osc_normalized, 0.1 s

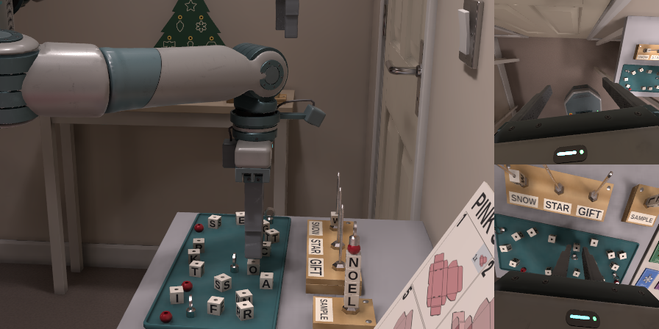R 580 -488 50, 0 0 -100, -14 -99 0, 28. L 690 -3 314, 0 0 -100, 0 -100 0, 128. Camera 485 -1440 468, 8 95 -29, 100 -9 0

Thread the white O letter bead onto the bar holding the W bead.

[0.000, 0.003, -0.045, 0.000, 0.000, 0.000, 0.57, 0.000, 0.000, 0.000, 0.000, 0.000, 0.000, -1.00]
